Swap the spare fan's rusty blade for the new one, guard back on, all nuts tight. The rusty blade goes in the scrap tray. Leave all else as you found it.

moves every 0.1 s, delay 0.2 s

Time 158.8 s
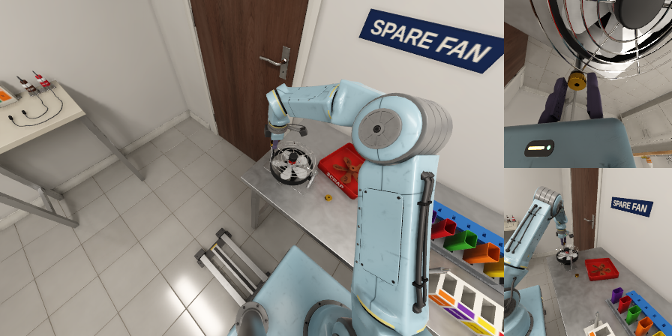C556 R528634367500600500538500407032e562548301

R505500504501451501500
R504500505501451501500e516510506
R503500505500457500500e518513508
R502500505500464500468e513512507
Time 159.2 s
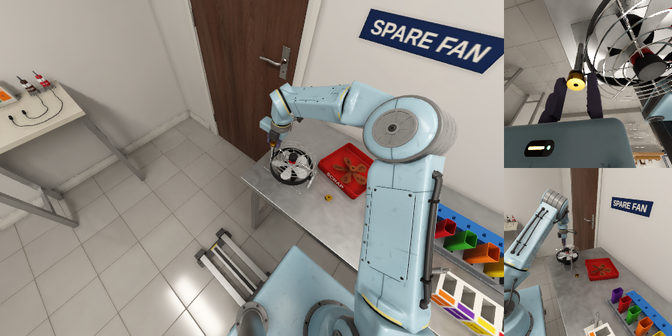C556 R530634368500600500586500450032e569552303

R500500504500477500500e505507504
R497500501
R499500498500514500500e491494497
R499500496500537500500
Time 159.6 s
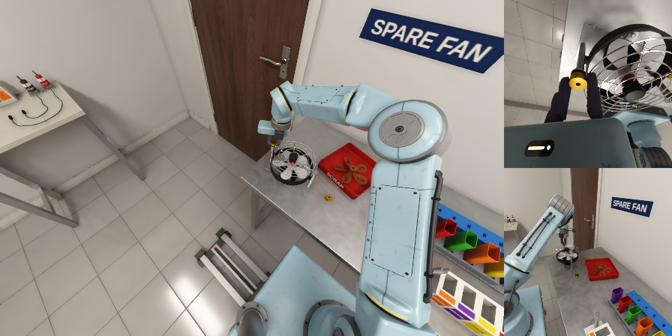C556 R530634370500600500599500484023e572555305

R498500495499550500500
R498500496499552500500
R497500496499553499500
R497500497499554499500
